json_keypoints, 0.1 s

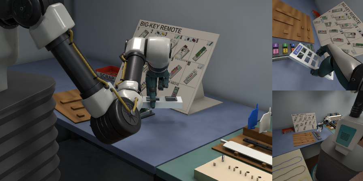R 449 -294 82, 2 0 -100, 90 43 2, 53, tips 15 8 125, 24 75 125, 7 76 125, -10 42 56, -22 42 51. Base. Camera -838 -847 582, 86 41 -32, 43 -90 -1
{"arm": {"points": [446.9, -294.8, 201.6, 416.5, -310.2, 80.9, 482.0, -278.7, 82.3], "thumb": [15.2, 7.8, 124.6], "index": [24.0, 75.3, 125.4], "middle": [6.7, 75.6, 125.1], "ring": [-9.9, 42.1, 56.1], "little": [-21.7, 41.9, 50.8]}, "base": [0.0, 0.0, 0.000]}

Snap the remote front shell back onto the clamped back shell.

{"arm": {"points": [438.6, -254.3, 201.2, 419.5, -273.0, 80.7, 461.9, -233.5, 81.8], "thumb": [16.2, 29.0, 122.6], "index": [22.7, 63.5, 123.5], "middle": [6.3, 65.7, 122.7], "ring": [-10.4, 41.7, 56.7], "little": [-21.3, 41.9, 50.7]}}
